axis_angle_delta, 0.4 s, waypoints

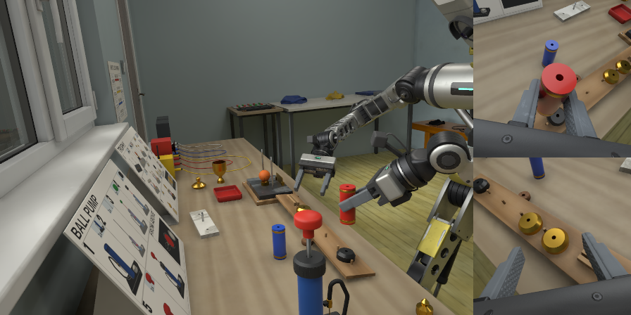R 410 -281 79, 68 47 -56, 61 -79 7, 72. L 526 33 169, 45 -69 -58, -84 -54 0, 29. Base. Camera 994 579 463, -37 -90 -25, -91 40 -8

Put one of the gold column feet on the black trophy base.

right position: 0.7 0.4 -0.8; gripper: 6.5
left position: 0.0 0.0 0.0; gripper: 1.9
